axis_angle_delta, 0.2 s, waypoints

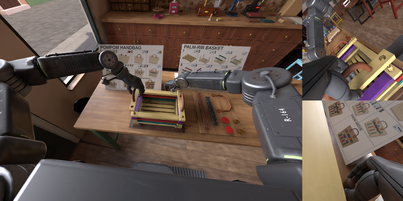R 624 -65 25, 0 0 -100, 77 64 -1, 21, tips 13 23 104, 18 56 106, 3 56 105, -11 51 102, -23 52 92. L 457 119 167, 0 0 -100, 8 100 0, 22, tips 13 -21 104, 18 -56 105, 3 -56 105, -11 -54 103, -23 -53 92. Base. Camera 128 8 568, 59 6 -80, 10 -99 0

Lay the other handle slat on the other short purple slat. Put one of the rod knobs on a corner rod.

right position: 0.0 0.0 0.0; rotation: 0.12 0.33 -0.94 0.6; gripper: 0.6; thumb: 0.1 1.0 -0.3; index: -0.1 -0.6 -0.2; middle: 0.0 -0.4 -0.1; ring: 0.0 0.0 0.0; little: 0.0 0.0 0.0
left position: -0.2 -0.1 -2.6; rotation: -0.44 0.70 0.56 0.5; gripper: 0.8; thumb: -0.1 -1.1 -0.3; index: 0.0 0.5 -0.1; middle: 0.0 0.1 0.0; ring: 0.1 0.4 -0.1; little: 0.0 -0.1 0.0
base: 0.0 0.0 0.0
